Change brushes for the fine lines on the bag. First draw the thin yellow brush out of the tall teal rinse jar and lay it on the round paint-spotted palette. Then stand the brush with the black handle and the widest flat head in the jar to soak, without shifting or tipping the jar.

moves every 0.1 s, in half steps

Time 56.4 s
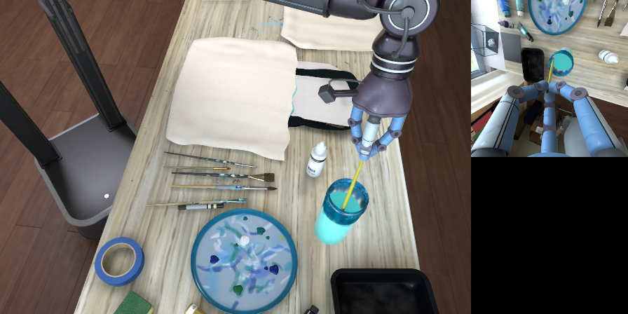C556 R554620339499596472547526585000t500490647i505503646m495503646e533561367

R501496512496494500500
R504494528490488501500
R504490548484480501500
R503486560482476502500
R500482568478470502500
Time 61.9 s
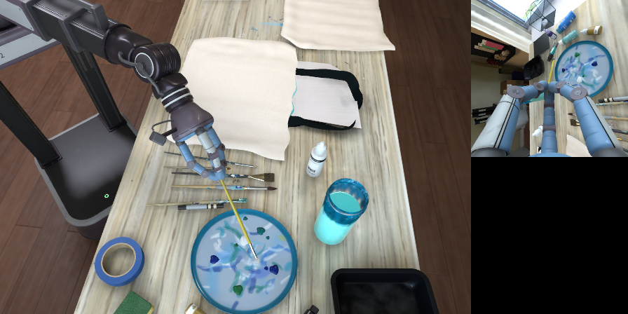C556 R487644342545560434466580549000t500490647i505502646m495503646e438606396

R500560500e502554500
R500560500e502554500
R500560500e502554500
R500560500e502554500
R500558500e502554500
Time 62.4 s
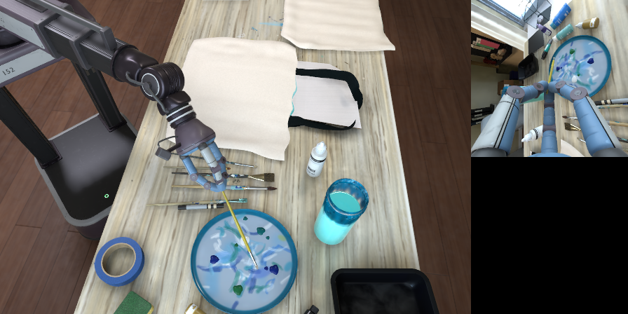C556 R487657342545559434466580549000t500490647i505502646m495503646e438619396

R500560500e502554500
R500558500e500554500
R500552500e500554502
R500542500e498548504
R500532500e498536502
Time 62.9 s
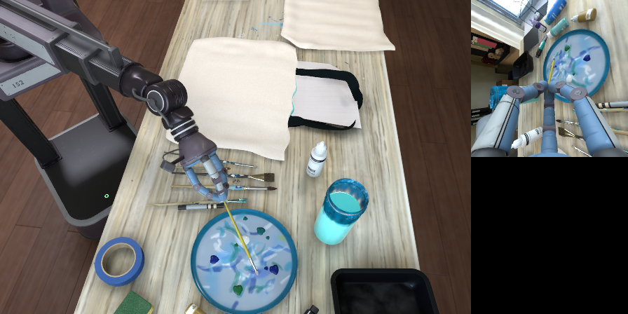C556 R487668342546558433467581548000t500490647i505502646m495503646e437631397

R500520500t500510494i492494494e500520500
hold
hold
hold
hold
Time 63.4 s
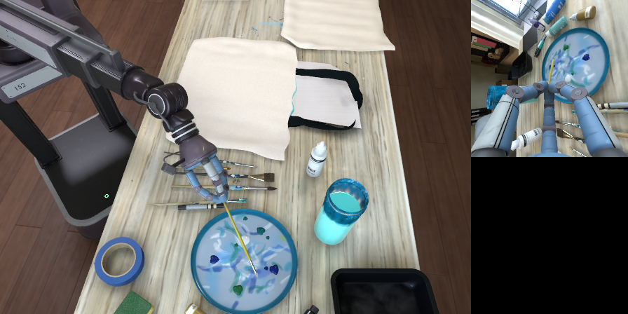C556 R487670342546558433467581548000t500490646i505503646m495503646e437634397

R500510500e500508500
R500524500e500524500
R500542498e500540500
R500556498e502550498
R498568500e504554496
